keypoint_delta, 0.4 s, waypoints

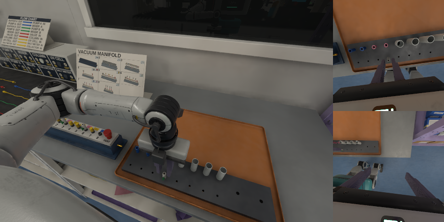R 389 130 -15, 0 100 0, 89 0 -45, 128. L -7 461 218, 0 100 0, 94 0 -33, 24. Base. Head 27 42. Camera 535, 0 67 74, 100 0 0

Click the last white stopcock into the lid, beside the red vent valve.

L499533501501500500501500500 B500500500 E501500
